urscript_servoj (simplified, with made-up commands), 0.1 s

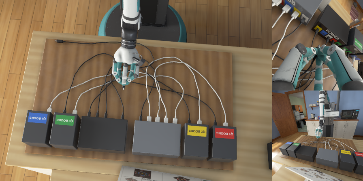R joints 5 51 124 0 -43 103, 624 -49 149, 75 -7 -66, -24 -96 -17, 5, tips 0 -11 143, 9 -4 143, 5 6 143, -4 13 145, -12 -9 145. Torso joints 852. Base. Camera 1075 31 1412, -31 -2 -95, -7 100 0
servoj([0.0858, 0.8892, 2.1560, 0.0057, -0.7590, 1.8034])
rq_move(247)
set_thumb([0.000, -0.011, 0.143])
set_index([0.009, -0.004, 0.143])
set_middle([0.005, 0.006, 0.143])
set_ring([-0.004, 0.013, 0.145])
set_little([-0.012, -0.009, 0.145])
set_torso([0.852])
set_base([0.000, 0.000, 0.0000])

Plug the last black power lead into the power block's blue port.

servoj([0.1305, 0.9930, 1.9999, -0.0445, -0.7070, 1.8117])
rq_move(255)
set_thumb([0.000, -0.004, 0.139])
set_index([-0.003, 0.001, 0.135])
set_middle([-0.003, -0.005, 0.135])
set_ring([0.003, -0.004, 0.134])
set_little([0.003, 0.002, 0.135])
